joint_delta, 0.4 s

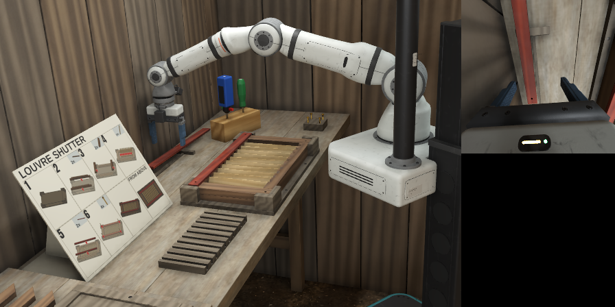R joints -37 67 47 0 66 93, 645 448 85, 0 0 -100, -82 -57 0, 93. Torso joints 529. Base. Camera -1086 1289 769, 79 -49 -36, -55 -83 -7

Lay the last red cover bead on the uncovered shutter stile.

R530478569499453475500 B500500500
